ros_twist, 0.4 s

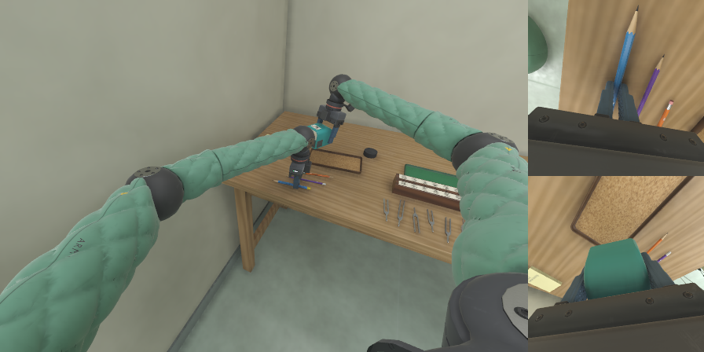R 835 -650 129, -2 21 -98, -99 -12 -1, 74. L 722 -457 13, 0 0 -100, 71 -70 0, 9. Camera 143 -47 609, 71 -33 -62, -42 -91 0

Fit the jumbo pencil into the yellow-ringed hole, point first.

right_twist: {linear: {x: 0.000, y: 0.000, z: 0.000}, angular: {x: 0.00, y: 0.00, z: 0.00}}
right_gripper: {position: 0.064}
left_twist: {linear: {x: 0.009, y: 0.020, z: 0.143}, angular: {x: 0.00, y: 0.00, z: -0.57}}
left_gripper: {position: 0.000}
